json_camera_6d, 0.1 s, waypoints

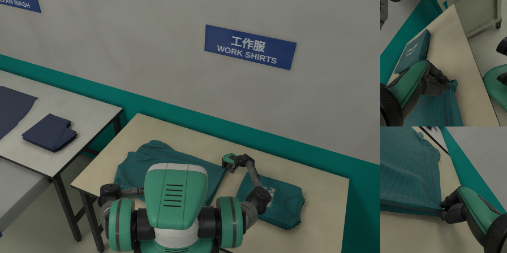R 214 250 2017, -11 61 78, -69 -62 38, 0, tips 14 37 125, 22 52 126, 2 50 127, -13 48 122, -28 49 109. L 48 477 1752, 3 77 64, -99 -5 11, 0, tips 15 -40 125, 22 -51 126, 5 -49 125, -12 -47 122, -28 -49 110. Base. Camera 2336, 2 -76 -65
{"right": {"position": [0.214, 0.250, 2.017], "rotation": [-0.719, 0.496, -0.488, -0.687, -0.617, 0.385], "gripper": 0.000, "thumb": [0.014, 0.037, 0.125], "index": [0.022, 0.052, 0.126], "middle": [0.002, 0.050, 0.127], "ring": [-0.013, 0.048, 0.122], "little": [-0.028, 0.049, 0.109]}, "left": {"position": [0.048, 0.477, 1.752], "rotation": [-0.115, 0.640, -0.760, -0.993, -0.054, 0.105], "gripper": 0.000, "thumb": [0.015, -0.040, 0.125], "index": [0.022, -0.051, 0.126], "middle": [0.005, -0.049, 0.125], "ring": [-0.012, -0.047, 0.122], "little": [-0.028, -0.049, 0.110]}, "base": [0.000, 0.000, 0.000]}

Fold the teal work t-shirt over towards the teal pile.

{"right": {"position": [0.220, 0.263, 2.024], "rotation": [-0.717, 0.501, -0.485, -0.692, -0.598, 0.404], "gripper": 0.000, "thumb": [0.021, 0.080, 0.099], "index": [0.019, 0.028, 0.113], "middle": [0.006, 0.035, 0.118], "ring": [-0.013, 0.047, 0.122], "little": [-0.028, 0.049, 0.109]}, "left": {"position": [0.054, 0.490, 1.760], "rotation": [-0.116, 0.642, -0.758, -0.993, -0.054, 0.106], "gripper": 0.000, "thumb": [0.021, -0.083, 0.099], "index": [0.017, -0.024, 0.112], "middle": [0.006, -0.037, 0.118], "ring": [-0.012, -0.047, 0.122], "little": [-0.028, -0.049, 0.110]}, "base": [0.000, 0.000, 0.000]}
